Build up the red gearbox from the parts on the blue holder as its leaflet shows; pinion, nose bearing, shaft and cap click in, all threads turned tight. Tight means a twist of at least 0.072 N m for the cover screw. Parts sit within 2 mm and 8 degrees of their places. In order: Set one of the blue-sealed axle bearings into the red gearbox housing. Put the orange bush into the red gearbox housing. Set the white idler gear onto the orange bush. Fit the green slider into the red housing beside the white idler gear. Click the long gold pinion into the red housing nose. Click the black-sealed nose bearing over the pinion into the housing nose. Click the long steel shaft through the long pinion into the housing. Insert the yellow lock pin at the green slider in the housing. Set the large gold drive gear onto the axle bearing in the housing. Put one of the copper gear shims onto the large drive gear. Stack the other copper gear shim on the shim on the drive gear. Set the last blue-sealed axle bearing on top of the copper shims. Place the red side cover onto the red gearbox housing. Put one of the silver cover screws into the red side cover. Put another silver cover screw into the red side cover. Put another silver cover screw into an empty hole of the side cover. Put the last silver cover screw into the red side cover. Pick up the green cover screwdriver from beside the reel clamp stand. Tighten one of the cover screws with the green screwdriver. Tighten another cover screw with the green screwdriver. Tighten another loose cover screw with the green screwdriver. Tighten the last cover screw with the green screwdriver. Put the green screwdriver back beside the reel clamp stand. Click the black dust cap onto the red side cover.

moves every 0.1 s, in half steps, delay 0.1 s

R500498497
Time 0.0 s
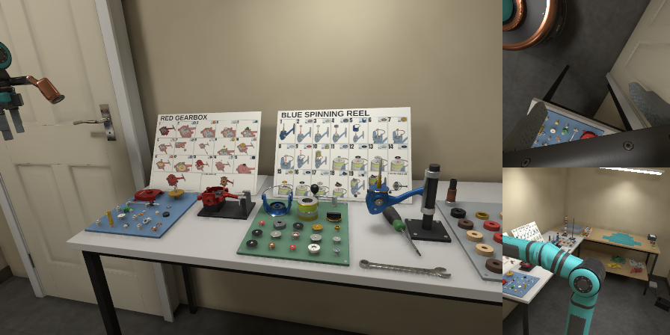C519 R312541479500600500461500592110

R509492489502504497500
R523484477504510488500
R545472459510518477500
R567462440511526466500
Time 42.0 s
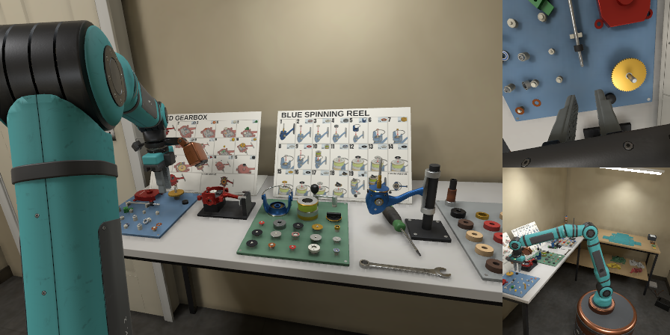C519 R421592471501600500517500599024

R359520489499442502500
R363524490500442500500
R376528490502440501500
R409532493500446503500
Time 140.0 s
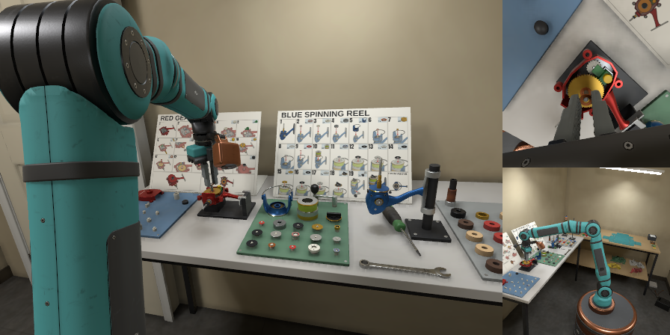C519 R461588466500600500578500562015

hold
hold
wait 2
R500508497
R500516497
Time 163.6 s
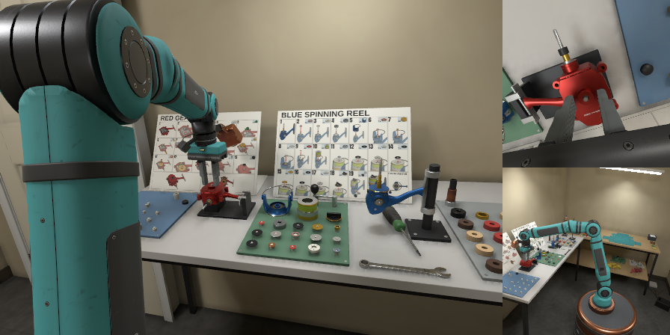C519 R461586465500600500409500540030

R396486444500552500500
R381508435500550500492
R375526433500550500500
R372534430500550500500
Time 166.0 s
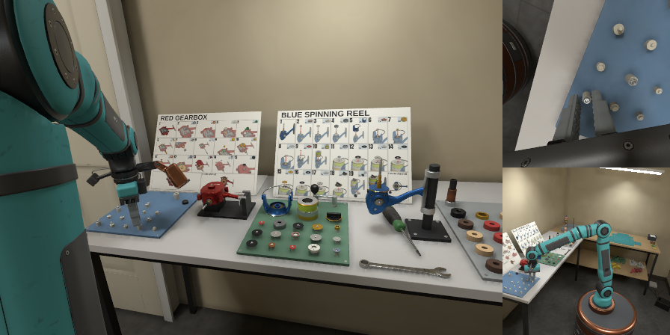C519 R410603439500600500466500594017

hold
hold
R501498496500500500497
hold
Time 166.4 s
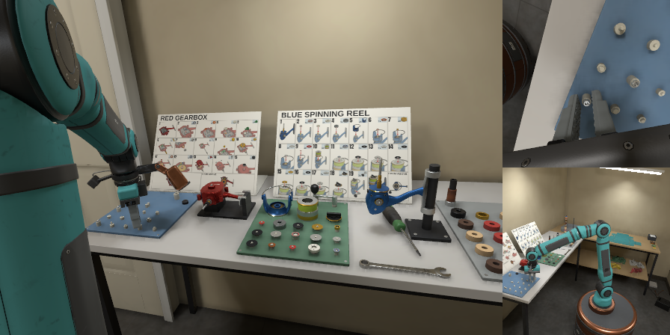C519 R410604440500600500466500594017

R500496497500500500497
R501496498500500500497
R501498498500500500497
R501498498500500500497
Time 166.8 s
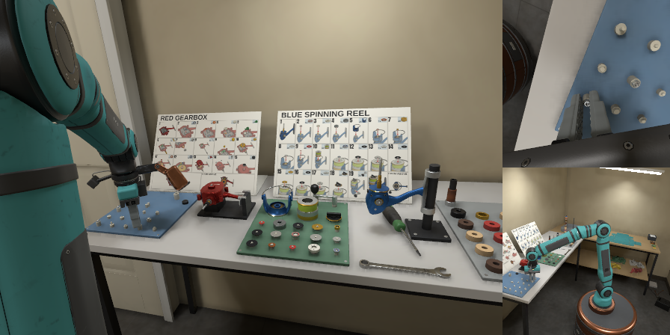C519 R410604439500600500466500594011

hold
hold
R501498498500500500497
hold
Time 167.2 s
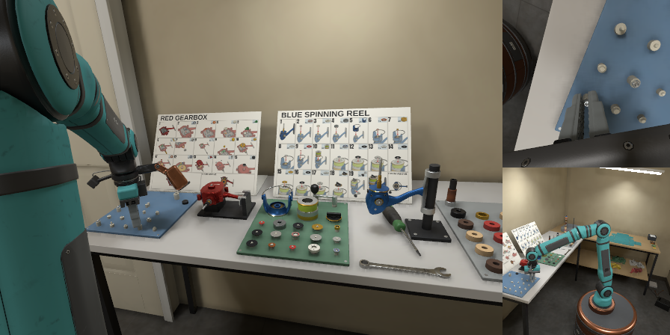C519 R410604439500600500466500594008

hold
R501476498
R503454500
R512432504
R529422512
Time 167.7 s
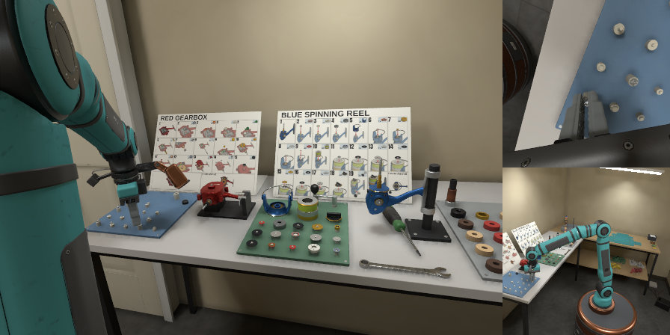C519 R410601439500600500466500594007

R558426530
R585436544
R607452555
R617462561
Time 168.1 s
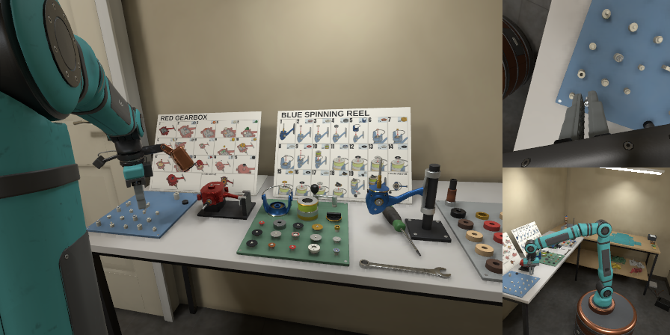C519 R417590443500600500466500594007

R622472565
R622478565
R617486561
R607496555
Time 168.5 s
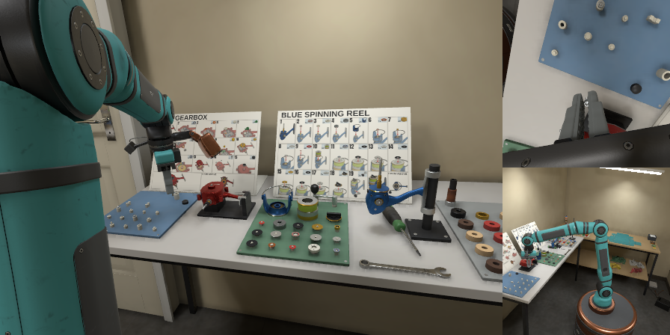C519 R435585454500600500466500594007

R576514539
R546528523
R521526509
hold
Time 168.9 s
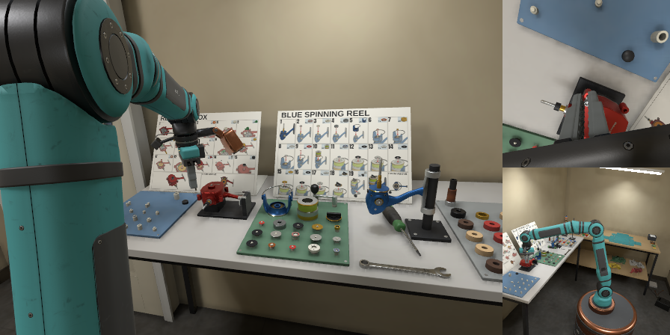C519 R449587461500600500466500594007

hold
hold
hold
R500500497
R500502497
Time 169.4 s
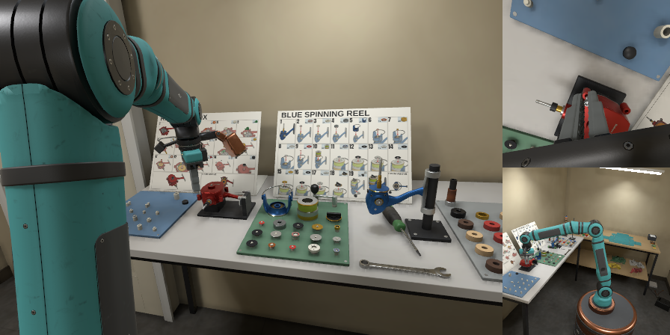C519 R450589461500600500466500594007

hold
R501502498
R501504498
R502506497
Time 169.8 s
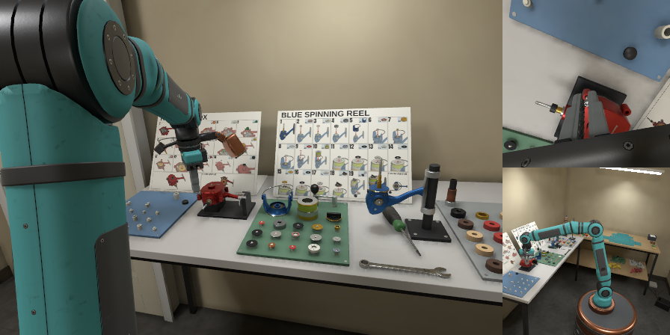C519 R450590461500600500466500594007

hold
hold
hold
hold
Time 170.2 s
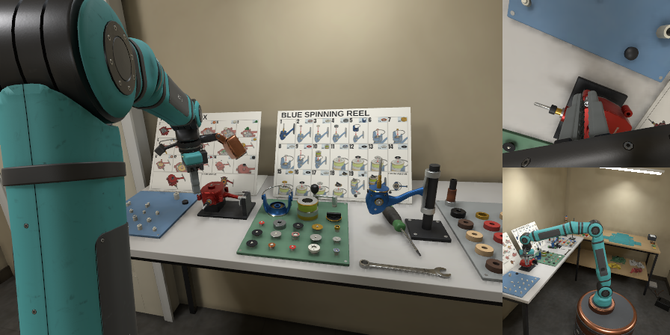C519 R450591461500600500466500594007

R501504498
R501508498
R501508498
hold
hold
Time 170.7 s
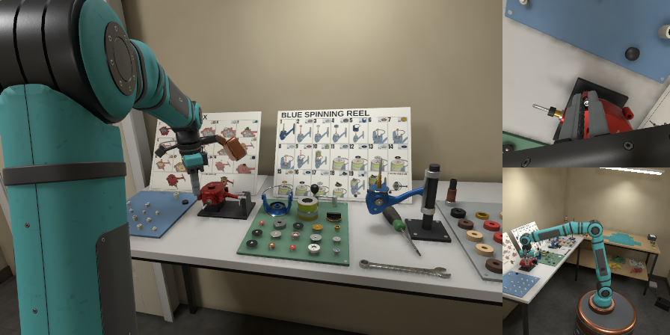C519 R450592461500600500466500594008

hold
hold
R501500498500500500506
hold
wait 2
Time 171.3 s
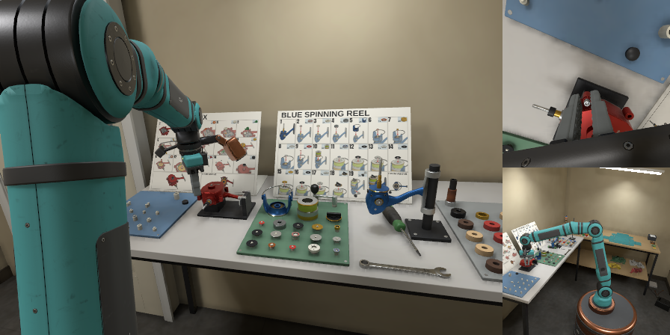C519 R450593461500600500466500594014

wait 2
R500476497
R498456496500504500500
R482444494500528500500
R459450491500554500500
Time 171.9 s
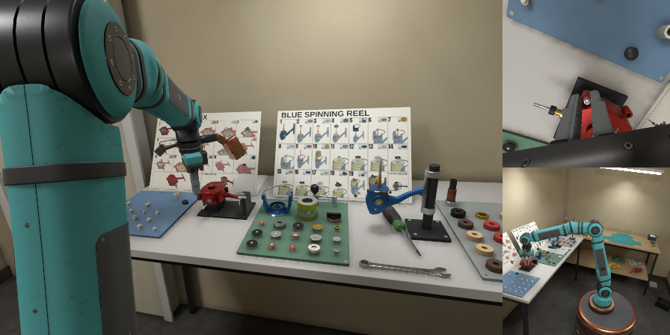C519 R450590461500600500466500594014

R424472484500570500500
R395498479500574500504
R376518474500574500500
R368530474502570501500
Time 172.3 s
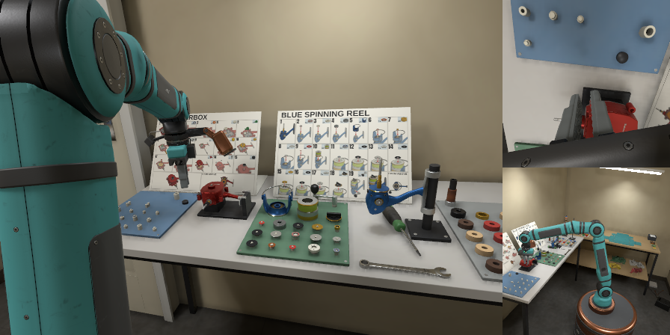C519 R440585459501600500498500600018

R367536472502566501500
R368540471500562503500
R376546474499564502500
R389548477499566502500
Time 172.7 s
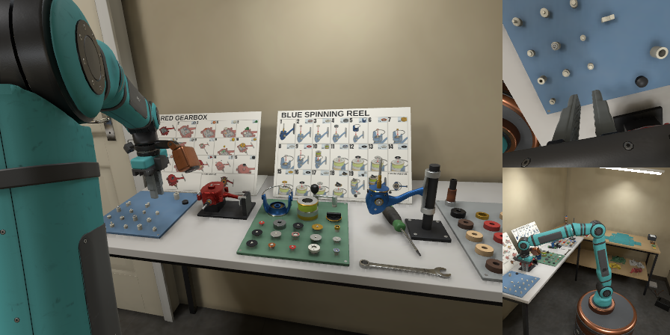C519 R419591456501600500535499594018

R420546483499560502500
R453540489500546503500
R481526492500528503500
hold
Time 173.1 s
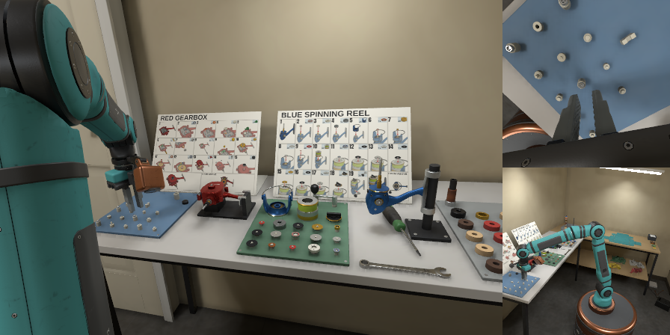C519 R405598453501600500561500579018

hold
R501498498500502500500
R501498498
hold
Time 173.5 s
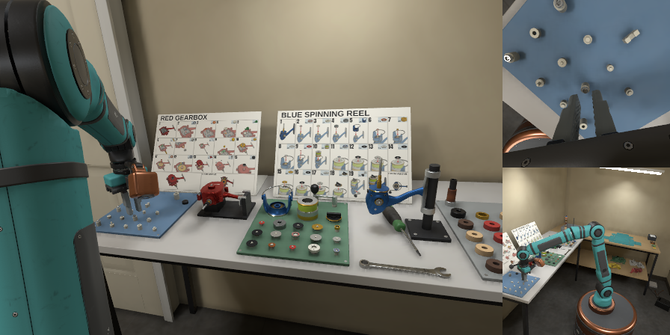C519 R404600453500600500568500573018

hold
R501504498
R501510498
R501516498
R501516498
R501512498
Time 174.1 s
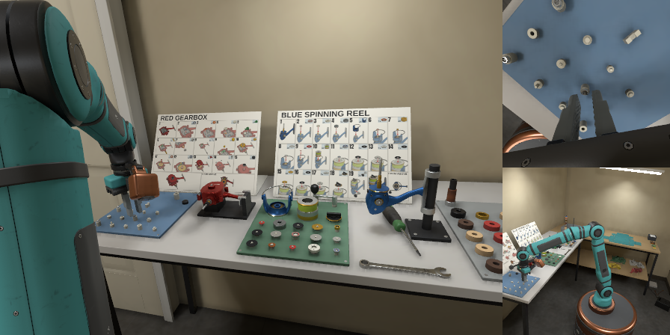C519 R404602453500600500568500573018

hold
R500502497
hold
R500498497500500500497
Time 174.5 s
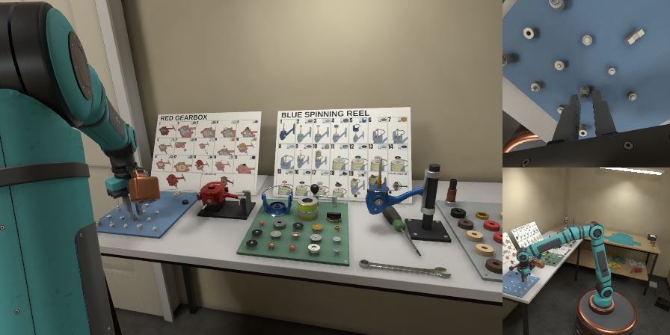C519 R404604453500600500568500573018

hold
R501498498500500500497
R501498498500500500497
R501496498500500500497
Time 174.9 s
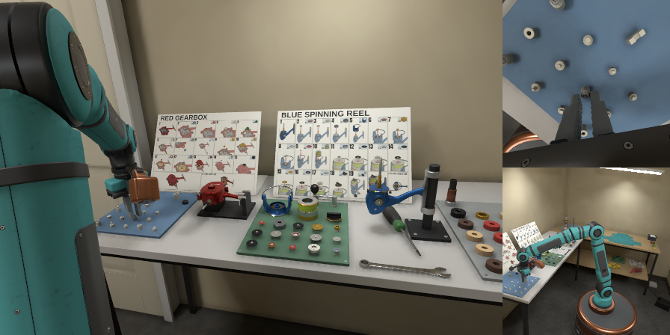C519 R404604453500600500568500573013

R501496498500500500497
hold
R502498497500500500497
hold
